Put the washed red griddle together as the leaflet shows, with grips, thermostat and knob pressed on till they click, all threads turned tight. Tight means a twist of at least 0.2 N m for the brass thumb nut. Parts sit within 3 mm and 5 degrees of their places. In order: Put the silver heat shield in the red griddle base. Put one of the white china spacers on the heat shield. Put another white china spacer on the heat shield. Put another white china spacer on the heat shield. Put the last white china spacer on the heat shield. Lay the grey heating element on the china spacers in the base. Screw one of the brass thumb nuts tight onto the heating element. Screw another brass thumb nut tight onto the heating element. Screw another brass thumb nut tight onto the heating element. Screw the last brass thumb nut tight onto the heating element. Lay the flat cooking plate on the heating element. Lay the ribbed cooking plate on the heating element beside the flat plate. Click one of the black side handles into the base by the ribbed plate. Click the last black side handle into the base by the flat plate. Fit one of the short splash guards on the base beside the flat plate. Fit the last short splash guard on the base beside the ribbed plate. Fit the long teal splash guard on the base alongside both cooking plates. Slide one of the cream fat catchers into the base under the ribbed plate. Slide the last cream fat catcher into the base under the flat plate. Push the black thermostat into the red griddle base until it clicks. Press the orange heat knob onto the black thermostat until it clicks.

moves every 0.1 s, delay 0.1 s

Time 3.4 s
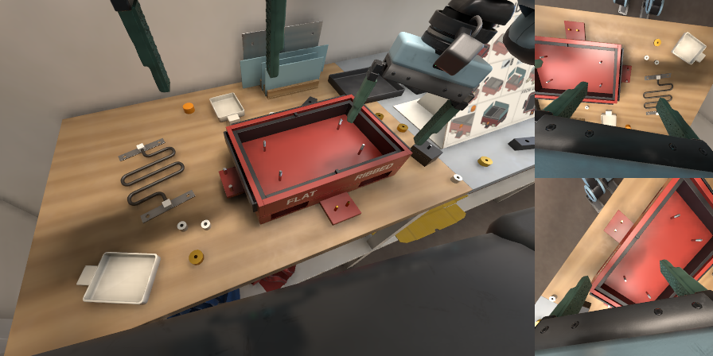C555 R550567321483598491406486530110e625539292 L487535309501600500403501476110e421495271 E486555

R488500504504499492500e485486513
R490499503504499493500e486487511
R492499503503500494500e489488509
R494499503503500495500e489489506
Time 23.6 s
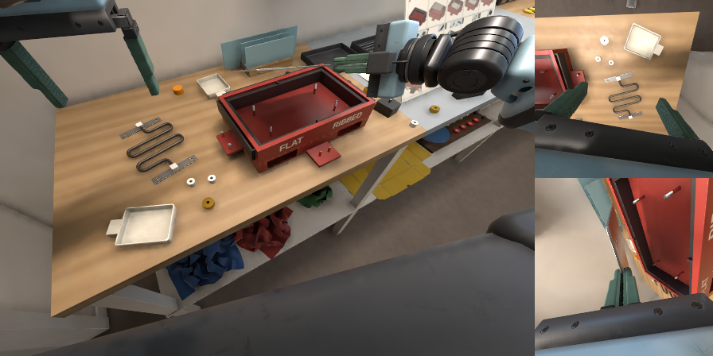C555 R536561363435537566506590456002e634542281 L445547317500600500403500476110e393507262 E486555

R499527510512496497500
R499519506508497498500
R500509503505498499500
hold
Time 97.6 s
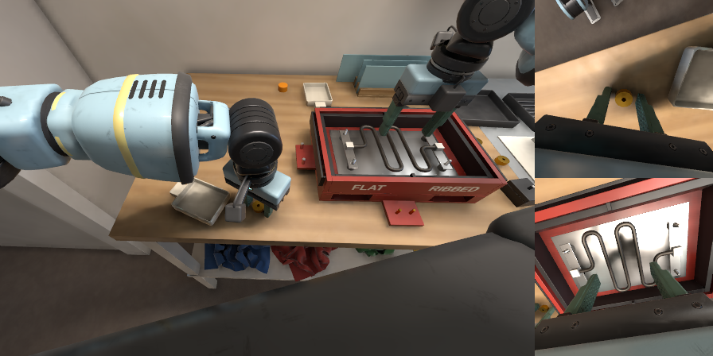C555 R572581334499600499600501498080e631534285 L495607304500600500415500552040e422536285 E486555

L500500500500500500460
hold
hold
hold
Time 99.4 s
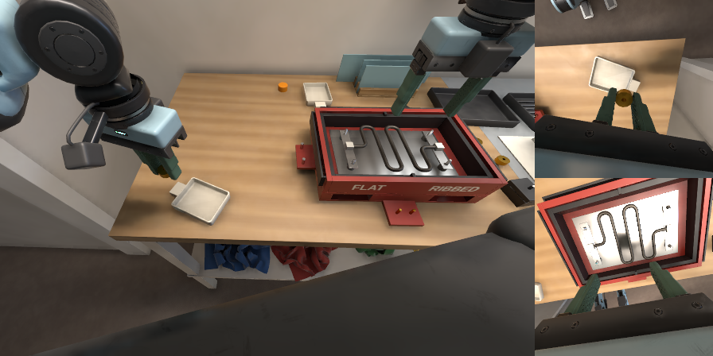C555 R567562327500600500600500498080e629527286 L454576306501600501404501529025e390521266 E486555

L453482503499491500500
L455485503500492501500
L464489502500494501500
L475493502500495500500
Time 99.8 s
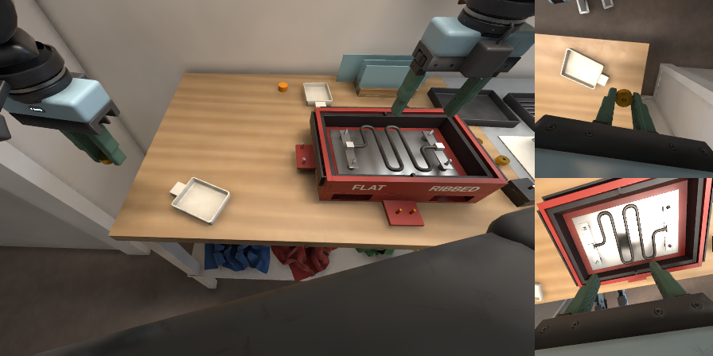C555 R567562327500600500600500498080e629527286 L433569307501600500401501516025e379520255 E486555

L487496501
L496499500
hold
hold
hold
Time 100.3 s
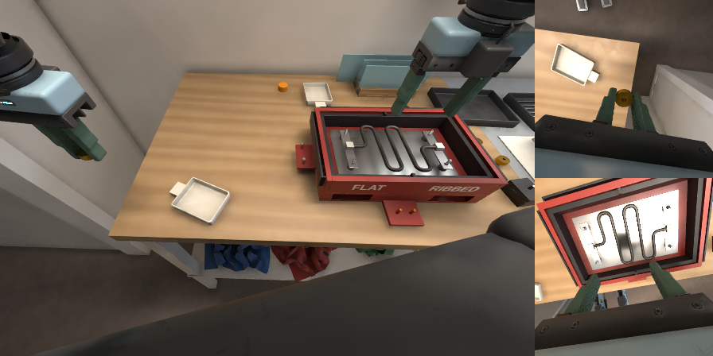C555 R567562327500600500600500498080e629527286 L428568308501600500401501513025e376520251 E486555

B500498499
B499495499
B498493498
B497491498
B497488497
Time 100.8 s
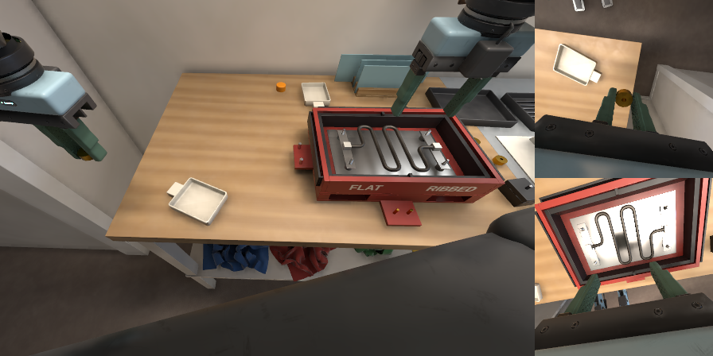C555 R567562327500600500600500498080e629527286 L428568308501600500401501513025e377521251 E486555

B497486496
B497484495
B496482495
B495480495
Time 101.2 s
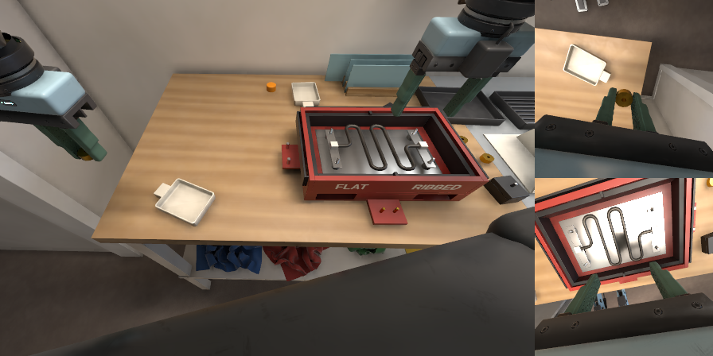C555 R567562327500600500600500498080e629527286 L428568308501600500401501513025e377521251 E486555

B494478495
B494476494
B494473493
B493472492
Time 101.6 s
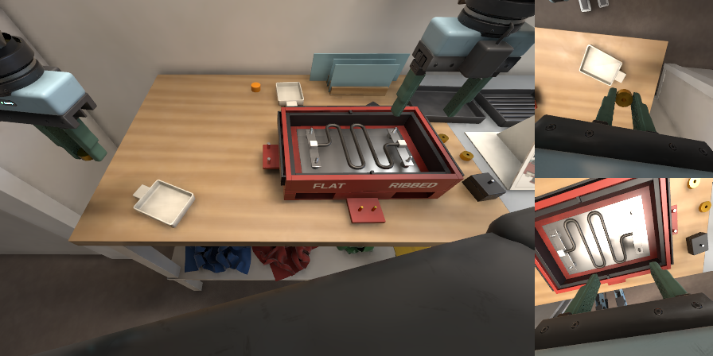C555 R567562327500600500600500498080e629527286 L428568308501600500401501513025e377521251 E486555

B493471492
B493469492
B492468492
B492467491
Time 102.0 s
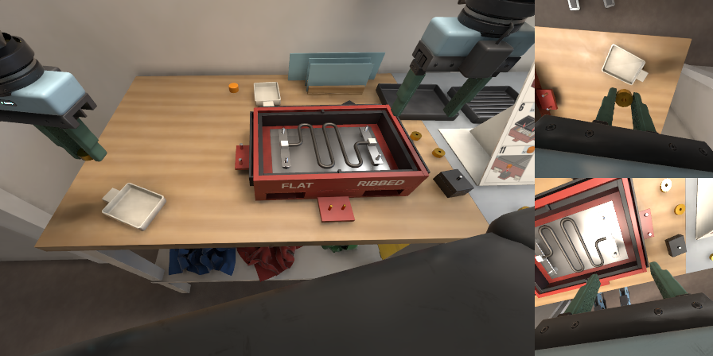C555 R567562327500600500600500498080e629527286 L428568308501600500401501513025e377521251 E486555

B492465490
B491464490
B491463491
B491462490
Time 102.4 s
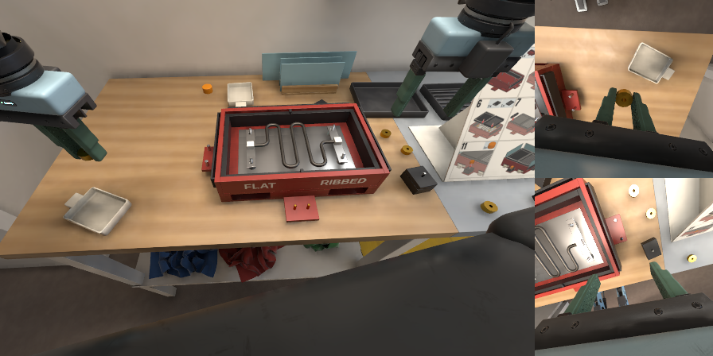C555 R567562327500600500600500498080e629527286 L428568308501600500401501513025e377520251 E486555

B490461490
B490462490
B491461490
B491461489
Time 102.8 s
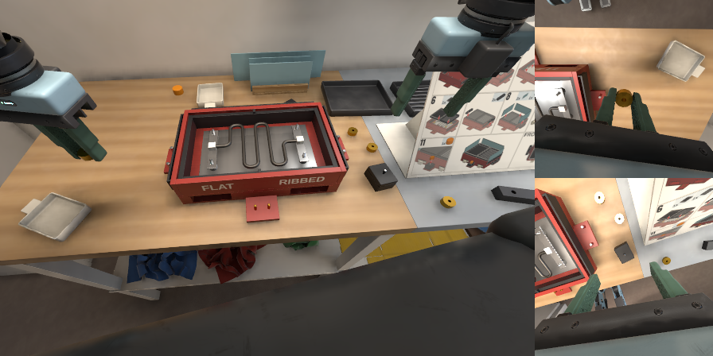C555 R567562327500600500600500498080e629527286 L428568308501600500401501513025e376520251 E486555

B490461489
B490460489
B490460490
B490461490
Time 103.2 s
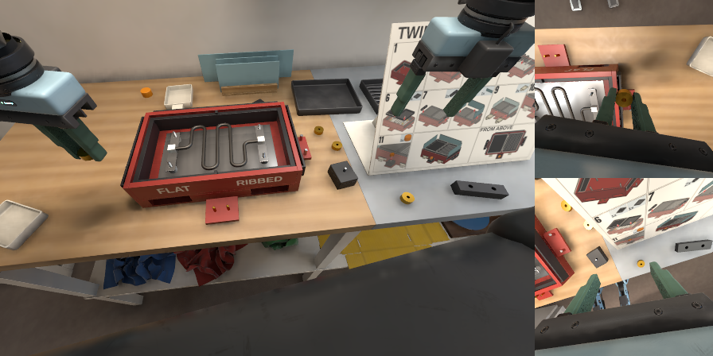C555 R567562327500600500600500498080e629527286 L428568308501600500401501513025e377521251 E486555

B491461490
B491462490
B491463490
B491464490
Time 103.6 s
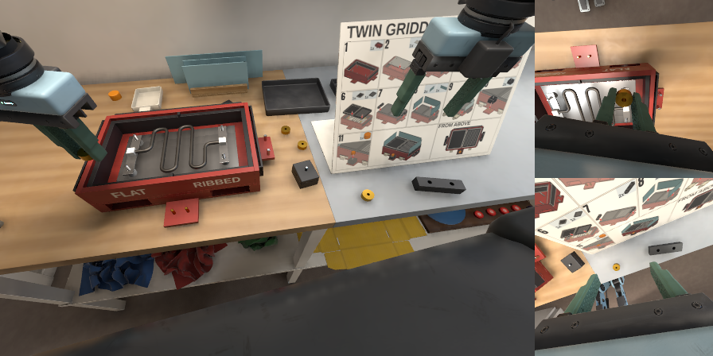C555 R567562327500600500600500498080e629527286 L428568308501600500401501513025e377521251 E486555

B491464490
B492465491
B492467491
B492469492
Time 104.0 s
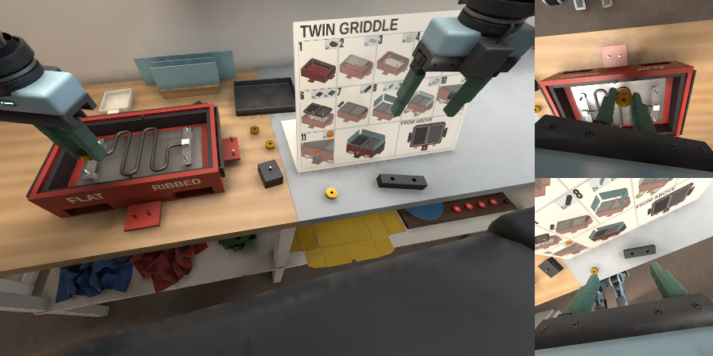C555 R567562327500600500600500498080e631527286 L428568308501600500401501513025e379521252 E486555

B493471492
B494472493
B494473493
B494475493
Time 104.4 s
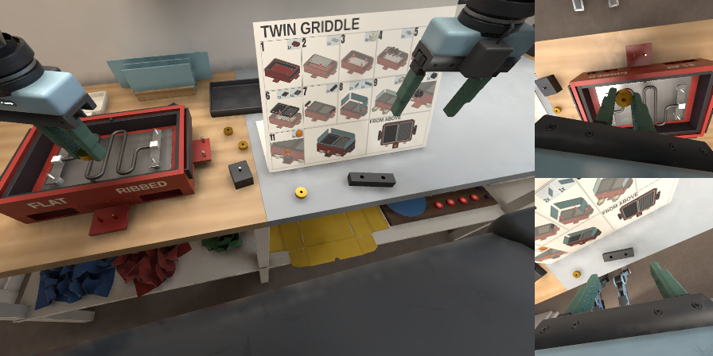C555 R567562327500600500600500498080e629527286 L428568308501600500401501513025e377521251 E486555

B494477494
B495479494
B495481495
B496483496
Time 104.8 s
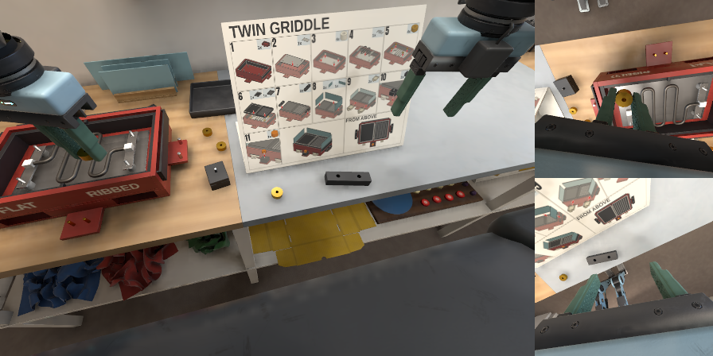C555 R567562327500600500600500498080e629527286 L428568308501600500401501513025e376521251 E486555

B497485496
B497487496
B497490497
B498492498
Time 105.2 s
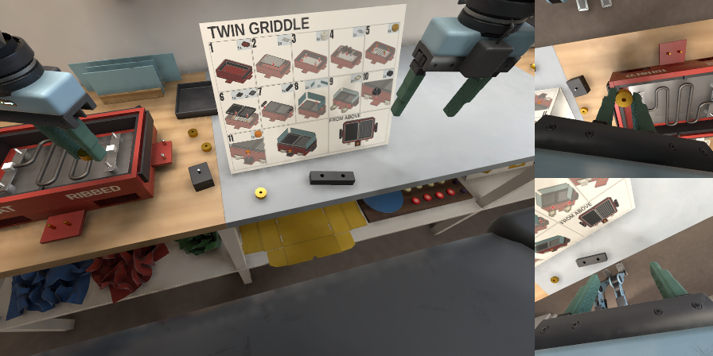C555 R567562327500600500600500498080e629527286 L428568308501600500401501513025e376521251 E486555

B499494499
hold
hold
hold
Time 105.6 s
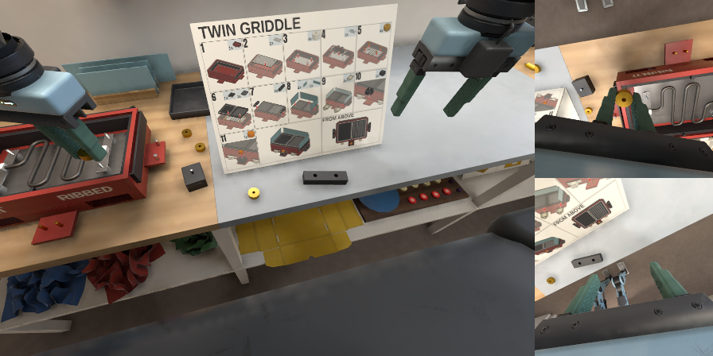C555 R567562327499600500600501498080e628527286 L428568308501600500401501513025e376521251 E486555

hold
hold
hold
E512497
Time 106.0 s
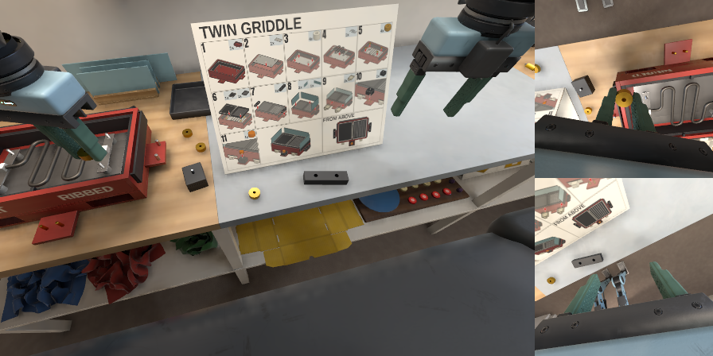C555 R567562327500600500600500498080e629527286 L428568308501600500401501513025e377521251 E486555

E538492
E567486
E584483
E579484
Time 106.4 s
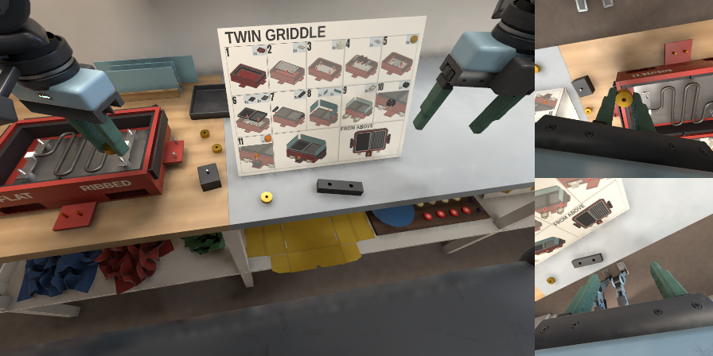C553 R578562317500600500599500485080e635527269 L439568316501600500403501526025e380521267 E494554

E553489
hold
hold
hold
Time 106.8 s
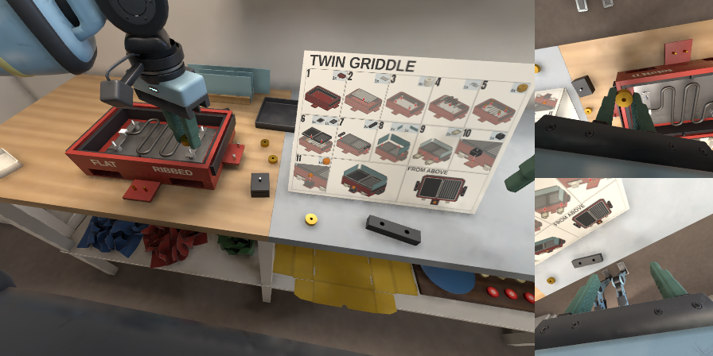C550 R598563292500600500591500459080e640528231 L464569329501600500414501551025e394522297 E509550

hold
hold
hold
L487499507500497500500
L473498514500495500500
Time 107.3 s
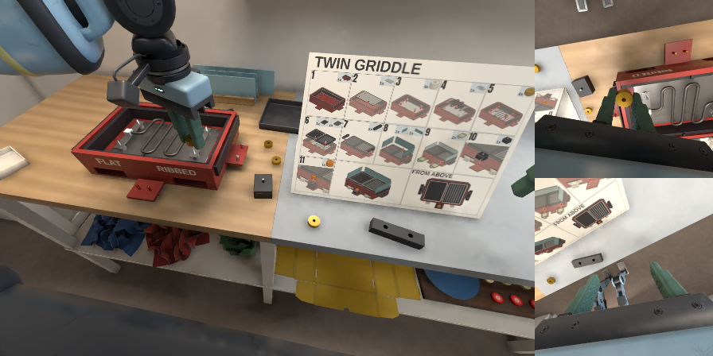C550 R599563291500600500591500458080e640528229 L464569329501600500414501551025e394522298 E510550

L462499519500493500500
L456500522500492500500
L454503524500491500500e481505487
L455506524500491501500e484504488
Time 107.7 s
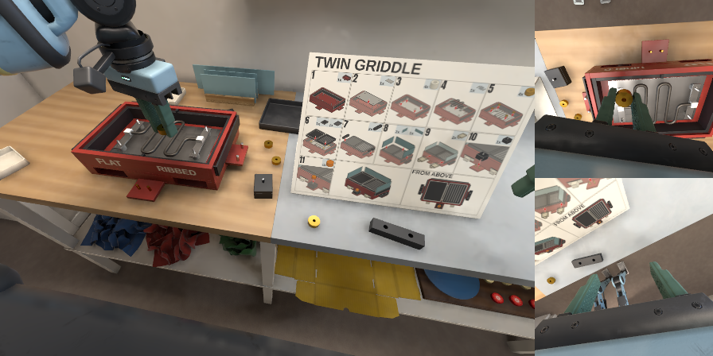C550 R599563291500600500591500458080e640528229 L447569338501600500409501541025e386525293 E510550

L456509523500491501500e487505490
L455513523500491500500
L456516523501491500500
L458519522501492501500
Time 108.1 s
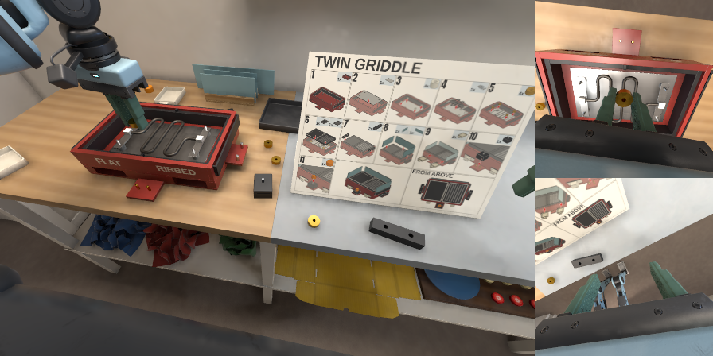C550 R599563291500600500591500458080e639528229 L429573347501600499405501530025e380527289 E510550

L460521521500493501500
L464521519500493500500
L471518515501494500500
L479513511501496501500e499503501
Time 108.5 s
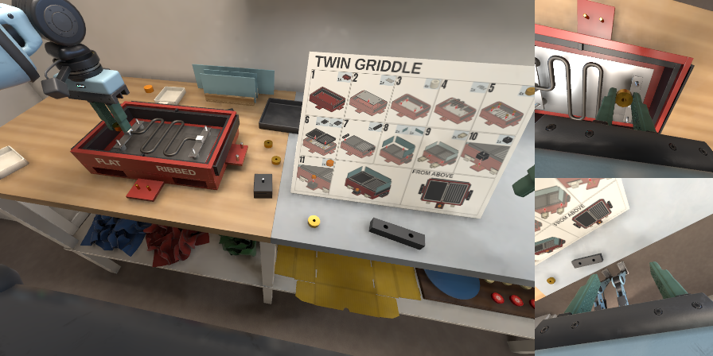C550 R599563291500600500591500458080e640528229 L410583357501600500402501517025e378532287 E510550

L489506505e500500500
L498501501e500499501
L501500500500500500500e500499500
hold
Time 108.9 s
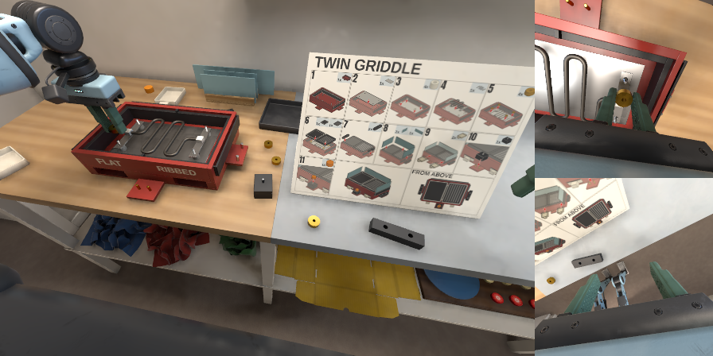C550 R599563291500600500591500458080e640528229 L405586359500600500401500515025e377533287 E510550

L500500500
L500502498
L500502496
L500502495
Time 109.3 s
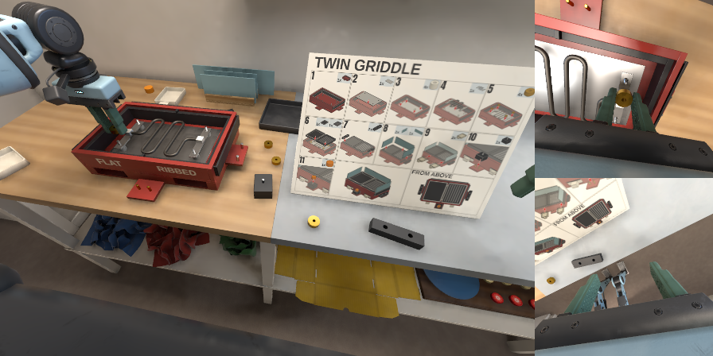C550 R599564291500600500591500458080e640528229 L406586358500600500401500515025e377534287 E510550

L500503495
L499503495
L499503495
L499503495
